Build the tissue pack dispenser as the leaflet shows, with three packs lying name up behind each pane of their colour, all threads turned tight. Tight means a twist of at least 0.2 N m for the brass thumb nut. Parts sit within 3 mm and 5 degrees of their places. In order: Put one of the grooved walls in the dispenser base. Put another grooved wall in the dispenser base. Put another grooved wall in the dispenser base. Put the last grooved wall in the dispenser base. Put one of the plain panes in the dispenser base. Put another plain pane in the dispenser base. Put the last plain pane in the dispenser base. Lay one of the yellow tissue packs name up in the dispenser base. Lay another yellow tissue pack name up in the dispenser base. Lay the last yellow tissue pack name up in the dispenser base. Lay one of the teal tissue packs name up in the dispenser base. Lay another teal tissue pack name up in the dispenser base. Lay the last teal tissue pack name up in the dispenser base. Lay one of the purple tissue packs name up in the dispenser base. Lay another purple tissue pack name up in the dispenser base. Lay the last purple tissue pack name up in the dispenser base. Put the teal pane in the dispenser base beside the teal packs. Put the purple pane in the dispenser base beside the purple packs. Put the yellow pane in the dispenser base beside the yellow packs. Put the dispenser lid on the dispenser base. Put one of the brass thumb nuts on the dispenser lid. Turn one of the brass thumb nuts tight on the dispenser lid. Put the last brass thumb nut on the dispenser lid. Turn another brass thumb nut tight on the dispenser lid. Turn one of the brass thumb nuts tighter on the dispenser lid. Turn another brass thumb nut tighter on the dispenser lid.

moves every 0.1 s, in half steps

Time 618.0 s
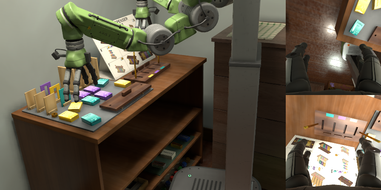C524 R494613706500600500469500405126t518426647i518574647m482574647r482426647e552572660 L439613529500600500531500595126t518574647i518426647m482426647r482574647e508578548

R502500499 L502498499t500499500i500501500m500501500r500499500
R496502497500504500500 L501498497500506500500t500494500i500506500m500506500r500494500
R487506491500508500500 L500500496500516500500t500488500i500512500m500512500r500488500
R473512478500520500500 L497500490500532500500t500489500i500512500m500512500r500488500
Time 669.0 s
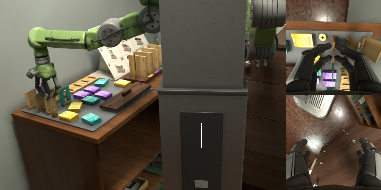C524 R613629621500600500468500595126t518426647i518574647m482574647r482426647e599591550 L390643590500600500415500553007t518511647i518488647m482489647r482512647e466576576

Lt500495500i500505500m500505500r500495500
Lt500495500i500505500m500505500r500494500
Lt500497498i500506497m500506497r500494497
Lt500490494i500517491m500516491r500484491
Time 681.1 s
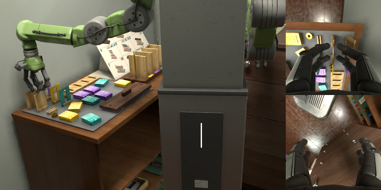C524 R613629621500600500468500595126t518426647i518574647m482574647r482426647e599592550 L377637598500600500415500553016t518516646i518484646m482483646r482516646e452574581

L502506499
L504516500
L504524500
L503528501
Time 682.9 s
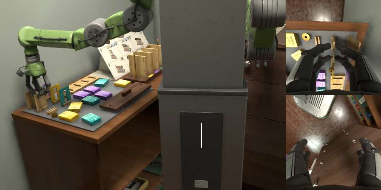C524 R613629621500600500468500595126t518426647i518574647m482574647r482426647e599592550 L377644598500600500415500553009t518512646i518487646m482487646r482512646e453576581

Li500504500r500495500
Lt500496500i500504500m500505500r500495500
Lt500496500i500505500m500505500r500495500
Lt500496500i500505500m500501500r500499500
Lt500497498i500506497m500507497r500493497
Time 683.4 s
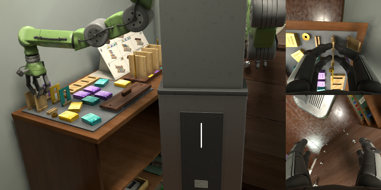C524 R613629621500600500468500595126t518426647i518574647m482574647r482426647e599592550 L377643598499600500415500553001t518508647i518491647m482491647r482508647e452576581

Lt500490494i500517491m500518491r500482490
Lt500483490i500526484m500527484r500473484
Lt500481490i500526484m500528483r500472483
L502490499m500527484
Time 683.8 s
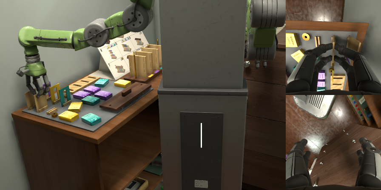C524 R613629621500600500468500595126t518426647i518574647m482574647r482426647e599592550 L377644598500600500415500553000t518507645i518493646m482492646r482507646e452576581

L502474499t500483490
L510454502500502500500
L527434509500504500500
L549426522502508499500
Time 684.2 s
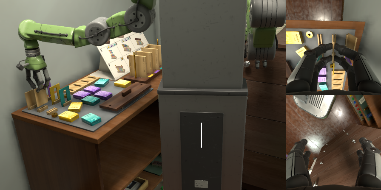C524 R613629621500600500468500595126t518426647i518574647m482574647r482426647e599592550 L379635599499600500416499555000t518507645i518493646m482492646r482506646e455575581

L569428535501512497500
L581438547499512498500
L586448556499510498500
L588458561499508498500
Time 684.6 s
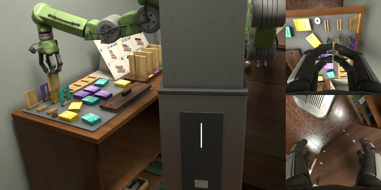C524 R613629621500600500468500595126t518426647i518574647m482574647r482426647e599592550 L394622609499600500421499561000t518507645i518493646m482492646r482506646e466574583

L587464566499506498500
L585468572
L582472575
L581476578501498497500
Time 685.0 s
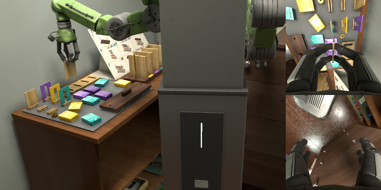C524 R613629621500600500468500595126t518426647i518574647m482574647r482426647e599592550 L412615624499600500422499563000t518507645i518493646m482492646r482506646e476573586

L579480579501496497500
L580482581501496497500
L579484582501494497500
L577484582502494499500
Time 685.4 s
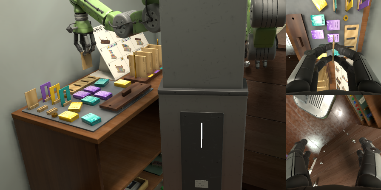C524 R613629622500600500468500595126t518426647i518574647m482574647r482426647e599592550 L428611641500600500420500560000t518507645i518493646m482492646r482506646e481572590

L577484582502494499500
L577484582500492500500
L578486580500492500500
L578486580502494499500
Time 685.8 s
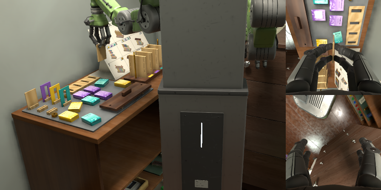C524 R613629622500600500468500595126t518426647i518574647m482574647r482426647e599592550 L442609657499600499418500557000t518507645i518493646m482492646r482506646e484571598

L579486579502494499500
L581484578501494497500
L580484576502496499500
L582486575502496499500
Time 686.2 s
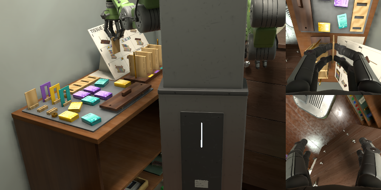C524 R613629622500600500468500595126t518426647i518574647m482574647r482426647e599592550 L460606676499600499415500553000t518507645i518493646m482492646r482506646e487569609

L584486574
L583486573502498499500
L583490573502498499500
L578496566502498499500
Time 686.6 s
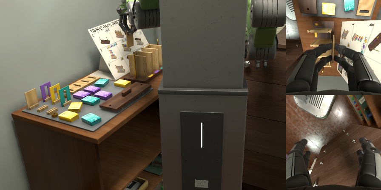C524 R613629622500600500468500595126t518426647i518574647m482574647r482426647e599592550 L478604692499600499414500551000t518507645i518493646m482492646r482506646e492566621

L567506554
L544516534
L521524514
L504520503504498498500
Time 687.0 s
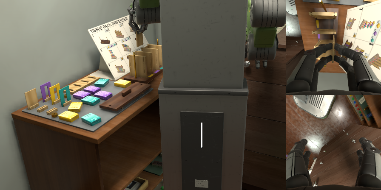C524 R613629622500600500468500595126t518426647i518574647m482574647r482426647e599592550 L488606701499600499414500551000t518507645i518493646m482492646r482506646e496567628

L498510496
hold
hold
hold
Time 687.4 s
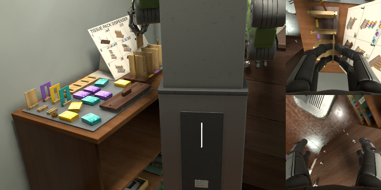C524 R613629621500600500468500595126t518426647i518574647m482574647r482426647e599591550 L488608701500600500413500550000t518507645i518493646m482492646r482506646e496569627

L498500496502500499500
L495504494503498496500
L495506494
L497506495
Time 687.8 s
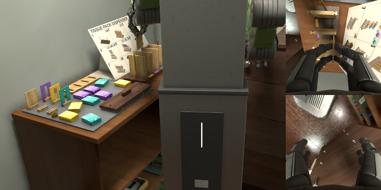C524 R613629622500600500468500595126t518426647i518574647m482574647r482426647e599591550 L487609701502600501413501549000t518507645i518493646m482492646r482506646e495570627

L501506497
L501508497
L501510497
L501510497
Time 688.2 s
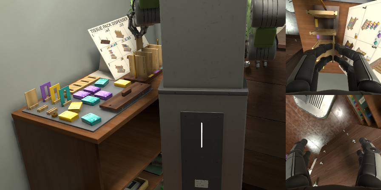C524 R613629622500600500468500595126t518426647i518574647m482574647r482426647e599591550 L487611701502600501413501549000t518507645i518493646m482492646r482506646e495571626

hold
hold
hold
hold
L501512497
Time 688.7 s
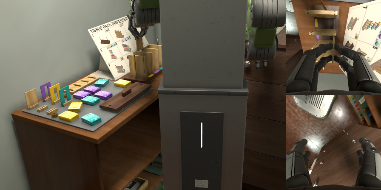C524 R613629621500600500468500595126t518426647i518574647m482574647r482426647e599591550 L487612701502600502413501549000t518507645i518493646m482492646r482506646e495572626

L501528497
L501548497
L499562498
L499568498
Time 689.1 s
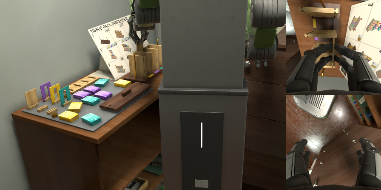C524 R613629622500600500468500595126t518426647i518574647m482574647r482426647e599592550 L487620700502600501413501549000t518507645i518493646m482492646r482506646e495576625

L499562498
L501546497
L501528497
L501512497
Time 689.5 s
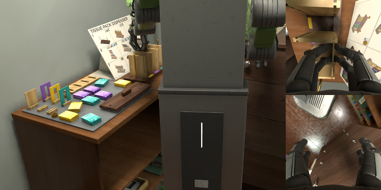C524 R613629622500600500468500595126t518426647i518574647m482574647r482426647e599591550 L487632701502600501413501549000t518507645i518493646m482492646r482506646e496580624

hold
hold
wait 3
L498500496
hold
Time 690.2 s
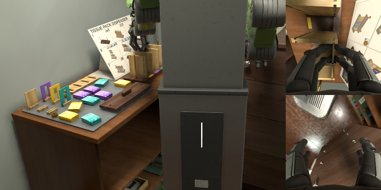C524 R613629622500600500468500595126t518426647i518574647m482574647r482426647e599591550 L487633701502600502413501549000t518507645i518493645m482492646r482506646e496580624

hold
L501500497
hold
Lt500492496i500513494m500515493r500485493
Lt500500501i500501500m500501500r500499500
Lt500501500i500499500m500499500r500501500
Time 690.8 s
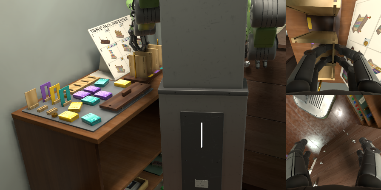C524 R613629622500600500468500595126t518426647i518574647m482574647r482426647e599591550 L487633700502600501413501549000t518507645i518493646m482492646r482507646e496580624

Lt500501500i500499500m500499500r500501500
Lt500502499i500498499m500498499r500501499
Lt500502499i500498499m500498499r500502499
Lt500507500i500493500m500493500r500508500
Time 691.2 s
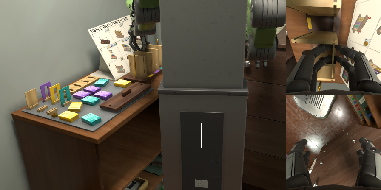C524 R613629622500600500468500595126t518426647i518574647m482574647r482426647e599592550 L487633700502600501413501549005t518511645i518490645m482489646r482509646e496580623

Lt500506501i500494501m500494501
hold
Li500498501
L501490497
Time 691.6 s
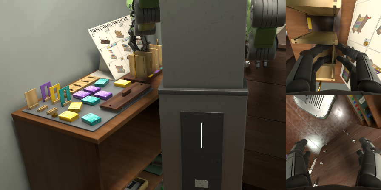C524 R613629622500600500468500595126t518426647i518574647m482574647r482426647e599591550 L487633700502600501413501549016t518516646i518484646m482484647r482516646e496580623

L501478497
L495464494
L484456486
L463458471
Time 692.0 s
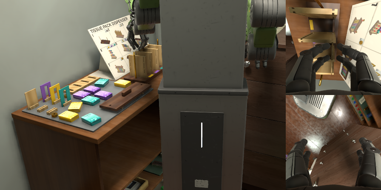C524 R613629622500600500468500595126t518426647i518574647m482574647r482426647e599591550 L486627699502600502413500549016t518516646i518484647m482484647r482517646e495579623

L440472452
L422484438498502501500
L415496433
L412500432
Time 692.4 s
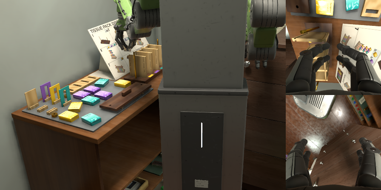C524 R613629621500600500468500595126t518426647i518574647m482574647r482426647e599591550 L469623686502600502413501550016t518516646i518484647m482484647r482517646e490581615

L412506432
L413506434
L413508434498502501500
L412506432
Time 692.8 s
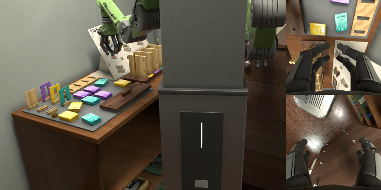C524 R613629622500600500468500595126t518426647i518574647m482574647r482426647e599591550 L450625672502600501414501551016t518516646i518484647m482484647r482517646e484583607

L412508432
L414508431499500503500
L414508431499502503500
L413506434
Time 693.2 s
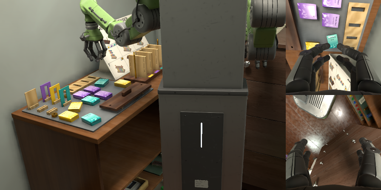C524 R613629621500600500468500595126t518426647i518574647m482574647r482426647e599592550 L434626660501600501414500551016t518516646i518484647m482484647r482517646e479583600

L413508434
L412508432
L414508431
L415508433499502503500
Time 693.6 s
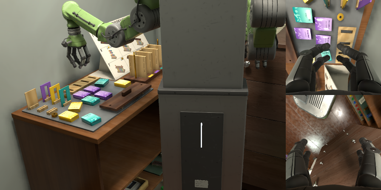C524 R613629622500600500468500595126t518426647i518574647m482574647r482426647e599592550 L413629644501600501414501552016t518516646i518484647m482484647r482517646e472583596

L413508434
L413510434
L415510433
L415510433
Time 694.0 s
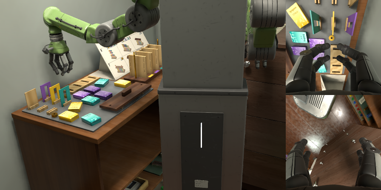C524 R613629622500600500468500595126t518426647i518574647m482574647r482426647e599592550 L397631632501600501415501552016t518516646i518484647m482484647r482517646e462581593

L413510434499502503500
L415510433
L415512433
L418514434
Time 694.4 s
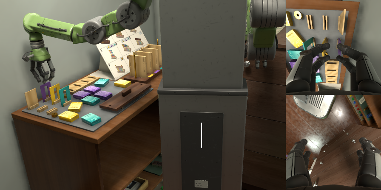C524 R613629621500600500468500595126t518426647i518574647m482574647r482426647e599592550 L377634616501600500415501553016t518516646i518484647m482484647r482517646e450576590

L422514438
L438512448
L457508463
L477504480
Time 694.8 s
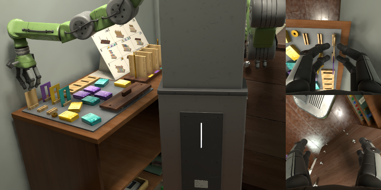C524 R613629621500600500468500595126t518426647i518574647m482574647r482426647e599592550 L365637606501600500415501553016t518516646i518484647m482484647r482517646e439569587

L491500491
hold
hold
hold
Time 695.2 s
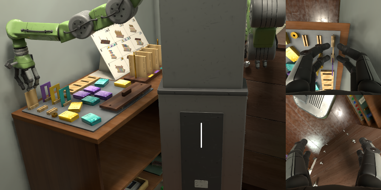C524 R613629621500600500468500595126t518426647i518574647m482574647r482426647e599592550 L364637606500600500415500553016t518516646i518484647m482484647r482517646e438569586

hold
L504498498500502500500
L504498500
hold
hold
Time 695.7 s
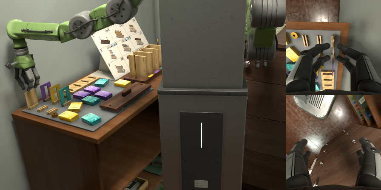C524 R613629621500600500468500595126t518426647i518574647m482574647r482426647e599592550 L364637606500600500416500554016t518516646i518484647m482484647r482517646e439569587

hold
L502510499
L502522499
L504528498500498500500
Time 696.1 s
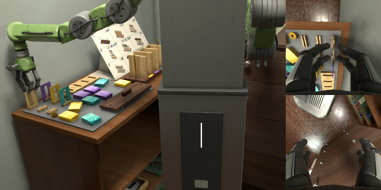C524 R613629621500600500468500595126t518426647i518574647m482574647r482426647e599592550 L364641606500600500416500554016t518516646i518484647m482484647r482517646e438569587

L502524499501498502500
L502514499
hold
hold
hold
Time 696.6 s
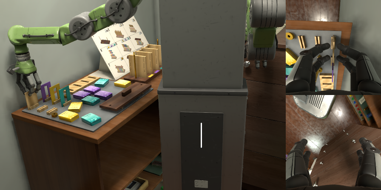C524 R613629621500600500468500595126t518426647i518574647m482574647r482426647e599592550 L364643606500600500415500553016t518516646i518484647m482484647r482517646e439570587

hold
Lt500496500i500505500m500505500r500495500
hold
Lt500496500i500505500m500505500r500495500
Lt500496501i500505500m500506500r500495500
